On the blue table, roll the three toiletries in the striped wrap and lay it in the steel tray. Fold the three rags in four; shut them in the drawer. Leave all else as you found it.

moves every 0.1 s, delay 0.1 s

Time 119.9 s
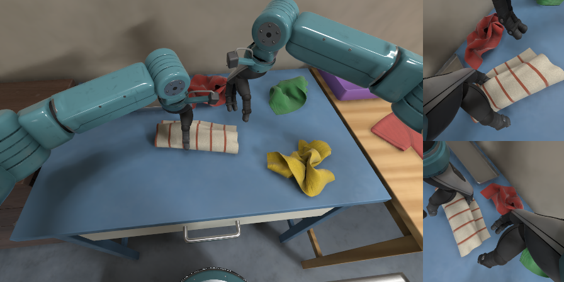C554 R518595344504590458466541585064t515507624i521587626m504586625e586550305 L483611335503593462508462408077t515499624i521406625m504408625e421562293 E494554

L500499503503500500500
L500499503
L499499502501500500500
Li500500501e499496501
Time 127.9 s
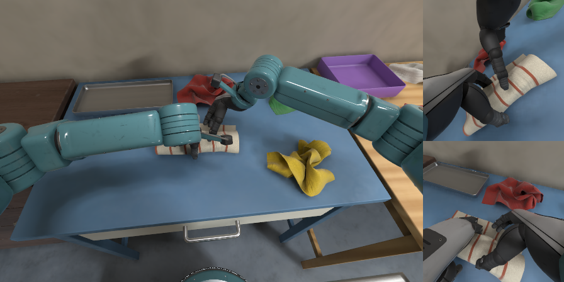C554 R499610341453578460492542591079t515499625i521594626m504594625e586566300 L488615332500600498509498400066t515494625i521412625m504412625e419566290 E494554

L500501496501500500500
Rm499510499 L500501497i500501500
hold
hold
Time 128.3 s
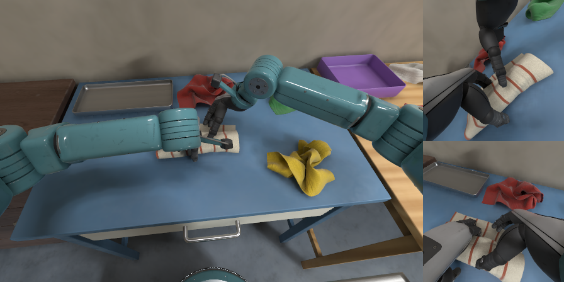C554 R499610341453578460492542591080t515499625i521594626m504594625e586566300 L488615330500600499509499400067t515494625i521412625m504412625e418567290 E494554

hold
Li501502500
Rm499509500
L501501499
L501501497i500501500
L501501496
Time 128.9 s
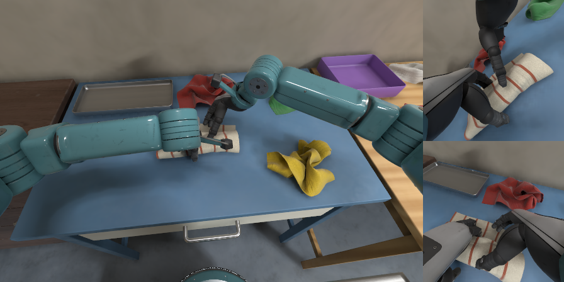C554 R499610341453578460492542591080t515499625i521594626m504595625e586566300 L488615330500600499509499400066t515494625i522413625m504412625e418567290 E494554

L500500496i499501500
L500500496
L500501497
Rm499509501 L501501497
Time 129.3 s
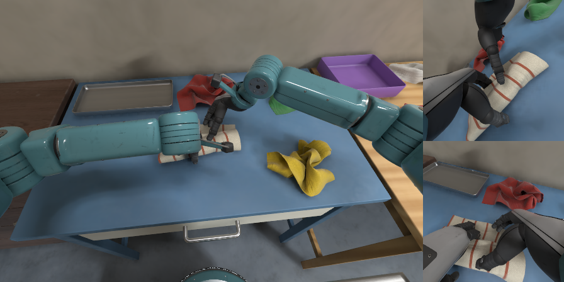C554 R499610341453578460492542591080t515499625i521594626m504595625e586566300 L488615328500600499509499400066t515494625i521413625m504412625e418567290 E494554

L501501496500500500500
L501501496
L500501497
L500500496
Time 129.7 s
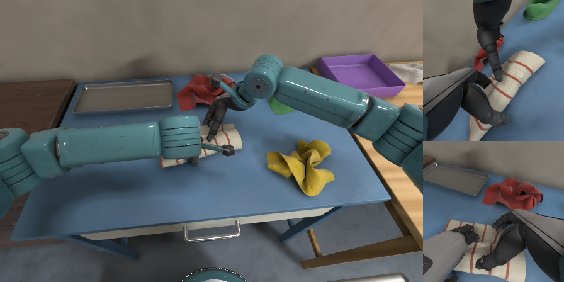C554 R499610341453578460492542591080t515499625i521594626m504594626e586566300 L489615327500600499509499400066t515494625i521413625m504412625e418568289 E494554

L500500496
hold
L500501500
Rm499509499
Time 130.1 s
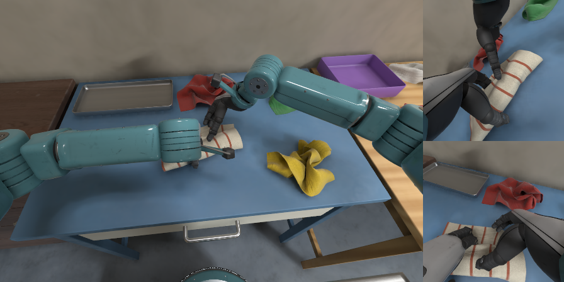C554 R499610341453578460492542591080t515499625i521594626m504594626e586566300 L489615325500600499509499400066t515494625i521413625m504412625e418568289 E494554

hold
Lt500498500i500504500m500503500
L500500501t500496500i500506500m500505500
L500500502501500500500t500496500m500505500
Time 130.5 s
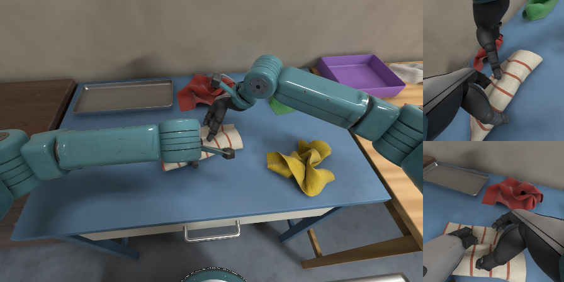C554 R499610341453578460492542591080t515499625i521594626m504594625e586566300 L489615325500600499509499400064t515493625i521414625m504414626e418568289 E494554

L500500503t500496500i500505500m500505500
L500501503t500496500i500505500m500505500
L500501503t500496500i500505500m500505500
L500500503t500496500i500505500m500505500
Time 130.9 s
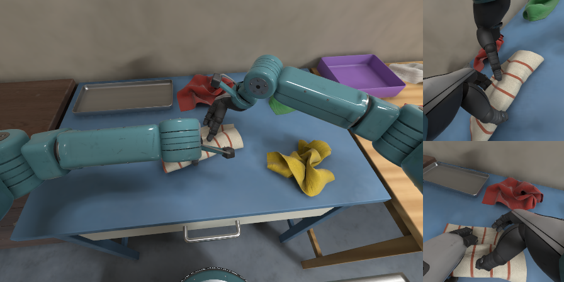C554 R499610341453578460492542591080t515499625i521594626m504594625e586566300 L489615326500600500509500400054t515489625i521419625m504421626e418568289 E494554

Lt500496500i500505500m500505500
L500500502i500505500m500505500
Lt500495500i500505500m500506500
Lt500500499i500505500m500506500
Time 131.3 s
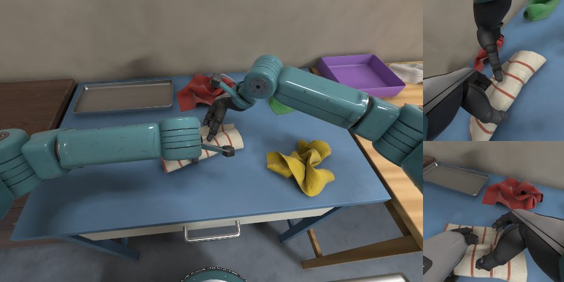C554 R499610341453578460492542591080t515499625i521594626m504594625e586566300 L489615327500600500509500400051t515489625i521420626m504425626e418568289 E494554

Li500505500m500507499
Lt500499500i500506500m500507499
Li500506500m500507499
Li500506499m500507499
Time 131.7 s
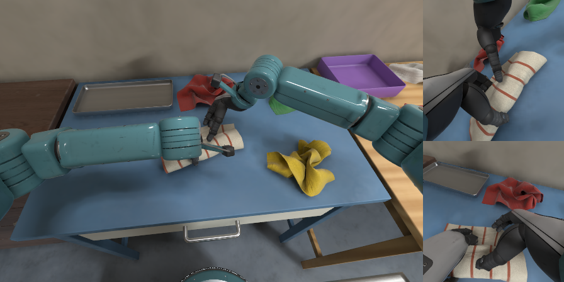C554 R499610341453578460492542591080t515499625i521594626m504594625e586566300 L489615327500600500509500400051t516493624i521424626m504430626e418568289 E494554

Rm499509500 Lt500498500i500507499m500507499
Lm500502499
Lt499495500i500502500m500503499
Lt499490500i500504499m500504498
Lt500486500i500507499m500505498
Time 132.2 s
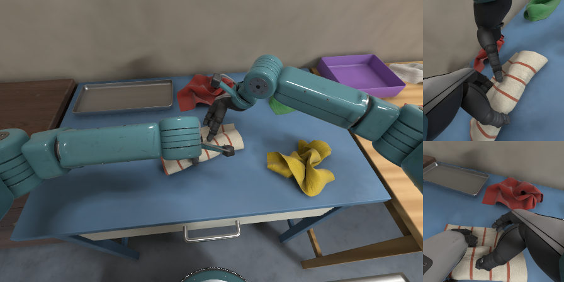C554 R499610341453578460492542591080t515499625i521594626m504594625e586566300 L489615327500600500509500400051t516495624i521426626m504432626e418568289 E494554

Lt500485500i500508499
Lm500506498
hold
Lt499487499i500508498m501507498
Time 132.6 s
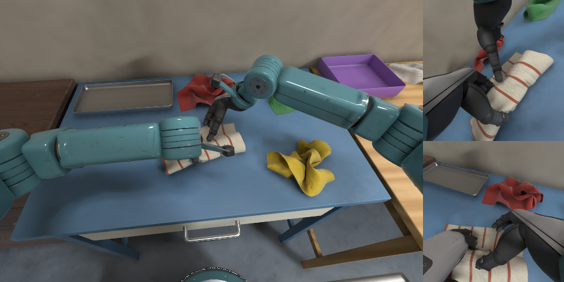C554 R499610341453578460492542591080t515499625i521594626m504594625e586566300 L489615327500600500509500400048t516493625i521428626m504431626e418568289 E494554

hold
hold
Lm500508498
hold
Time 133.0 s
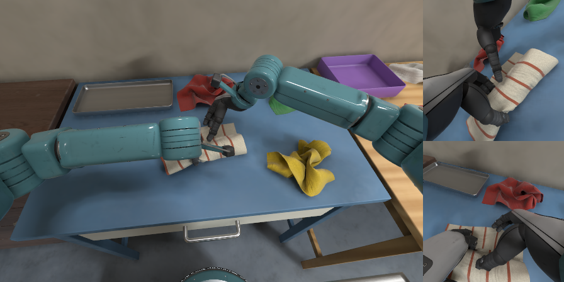C554 R499610341453578460492542591080t515499625i521594626m504594625e586566300 L489615327500600500509500400048t516493624i521430625m504430626e418568289 E494554

hold
hold
Lt500486499
hold
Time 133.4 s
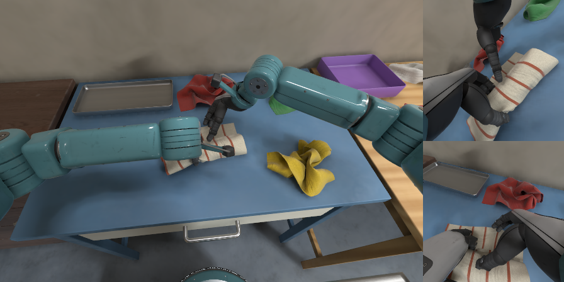C554 R499610341453578460492542591080t515499625i521594626m504594625e586566300 L489615327500600500509500400048t516493624i521430625m504430627e418568289 E494554

hold
hold
hold
hold
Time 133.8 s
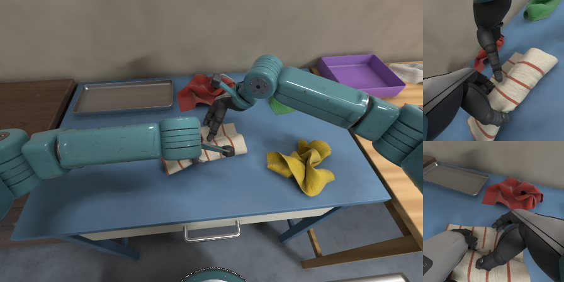C554 R499610341453578460492542591080t515499625i521594626m504594625e586566300 L489615327500600500509500400047t516493624i521430625m504430627e418568289 E494554

hold
R501502500i500501500m499508500
R502498501500500499500t500506500i500496500m500497501
R505492502502499499500t500510500i500490500m500492500 L500500501
R507483502503499498500t500502500i500501500m500499500
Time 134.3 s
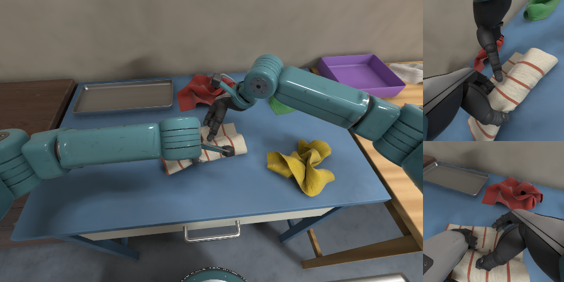C554 R499610341453579460492542591079t515500625i521593626m504596626e586566300 L489615327500600500509500400047t516493624i521430625m504430627e418568289 E494554

R510477501504499498500t500510500i499495500m500496499
R517479500506498496500t500501500i500499500 L500500500499501500500
R523483498508498494500t500503500i500498500m500495500 L500500500
R527486496510498492500i500498499m500495500 L500499501498500500500
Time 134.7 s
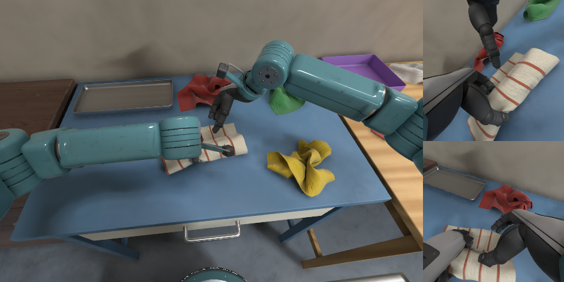C554 R504602342457583464492536593063t515510625i521587626m504589625e590562300 L489615327500600500508500400047t516493624i521430625m504430627e418568289 E494554

R529489494511497492500 L499499500497500499500
R530491494511497492500t500499500i500502500m500499500 L500499500497501499500
R529491494511498492500t500510499i500495500m500496500e523487489 L500499501498501500500
R524492492511498492500t500500499i500499500m500499500 L500498502495501500500
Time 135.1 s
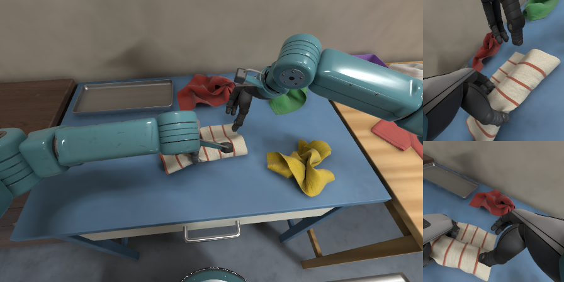C554 R516597340468592477492522597061t515509625i521586625m504585625e600558296 L488615327501600496508496400047t517493624i521430625m504430627e418568289 E494554

R518494491511499492500t500498500 L500497502492502499500
R511497490512499493500i500501500m500502500 L500496503489503498500
R507498488512500493500m500501500 L499495504487503498500
R506498487512500493500 L499495504486503498500e502490505
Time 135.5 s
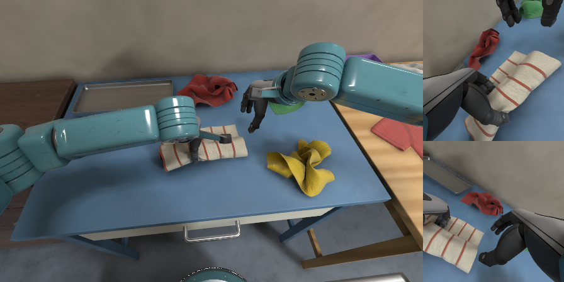C554 R525595337479598493492505600059t515510624i521584625m504584625e607555292 L489614328502599486505486401047t517493624i521430625m504430627e418566290 E494554

R505499488512500494500 L500495504486503498500
R503499488511500495500 L500495504486502498500
R501500489510500495500 L500496503486502498500
R497500490509500496500 L500497503486503497500
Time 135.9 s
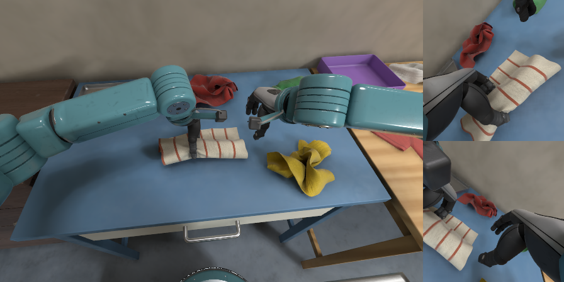C554 R527594333488599511492488599060t515509625i521584625m504584625e608556290 L488612328503594466500466406047t517493624i521430625m504431627e420563292 E494554

R495500491509501497500 L500497503487503497500
R493500491509501497500 L500497503487502497500
R493501491508501497500 L499497502487502497500
R493501492508501497500 L499498502486502497500
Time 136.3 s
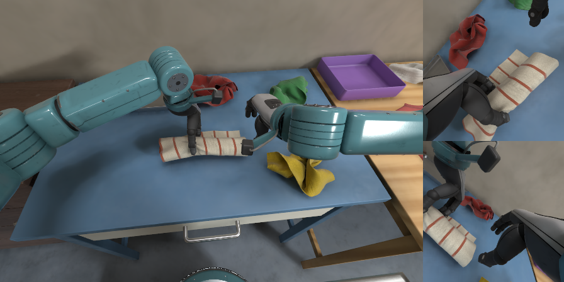C554 R526594329493597524492475597060t515509625i521584625m504584625e605559292 L489610329505585447495448415047t517493624i521430625m504431626e423562293 E494554

R493501492508501498500 L500498502486502497500
R491501492507500499500 L500498502486502497500
R490500493506500500500 L500499502487502497500
R489500494506500500500e486505506 L500500502487501498500
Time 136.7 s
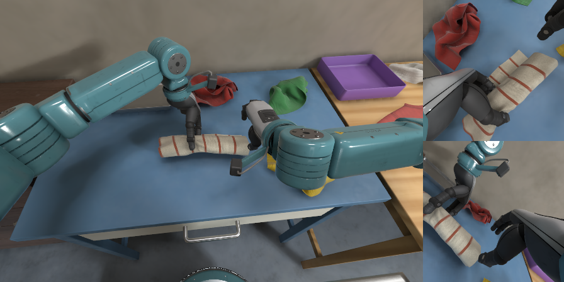C554 R523594326496593535492465593060t515509625i521584625m504584625e600563294 L488609329507572431490431428047t517493624i521430625m504431626e429561295 E494554

R489501495506500500500 L500500502487501498500
R491500496504500500500 L500499502489501498500
R494500497503500501500 L500499501492501498500
R497500498
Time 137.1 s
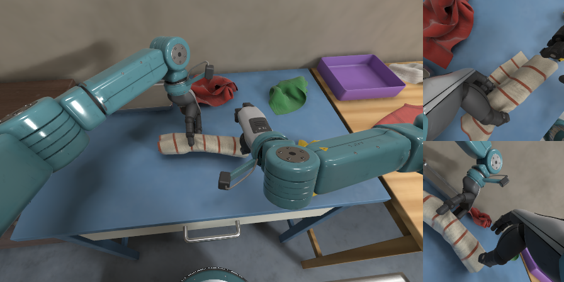C554 R518594324496590543492457590060t515509625i521584625m504584625e594566296 L488608329507558419486420442047t517493624i521430625m504431626e438559296 E494554

R499501499 L500500500499500500500
hold
hold
hold
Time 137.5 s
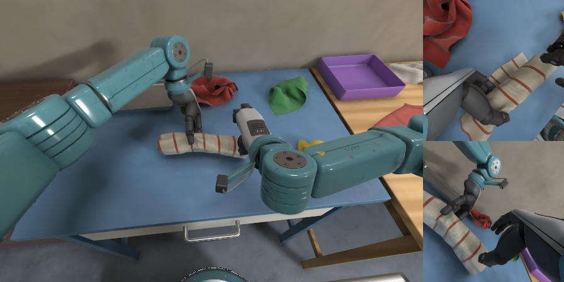C554 R517594324495590544492456589060t515509625i521584625m504584625e593567296 L489608329508555417485418445047t517492624i521430625m504431626e440558296 E494554

hold
R495501499500502499500t500499500i500501500m500501500
R490502498501503499500
R483504497502505500500
R478505496503506500500
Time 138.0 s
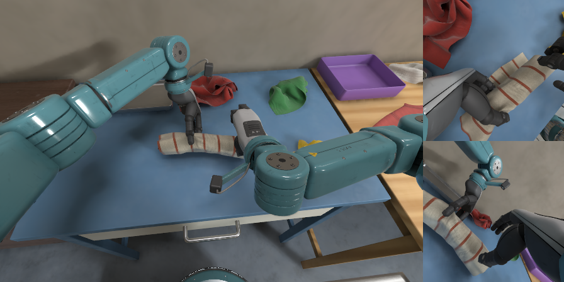C554 R515595323497590544494455589061t515508625i521585625m504585625e589568297 L488608329508555417485418445047t517492624i521430625m504431626e440558296 E494554

R475503495503504501500e466544484
R484503497502505500500e474565461
R493505499501506499500e479550464
R492505499502505499500e481525480
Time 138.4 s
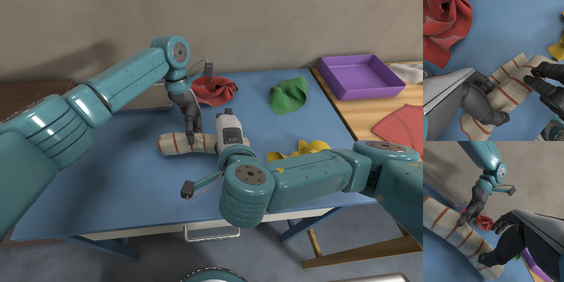C554 R507596322500588547501453588062t515508625i521585625m504585625e576585291 L489608329507555417485418445047t517492624i521430625m504431626e440558296 E494554

R488505500503504500500e480516487
R489508501502504500500e483514487
R493510503e491511488
R497511504e498508490
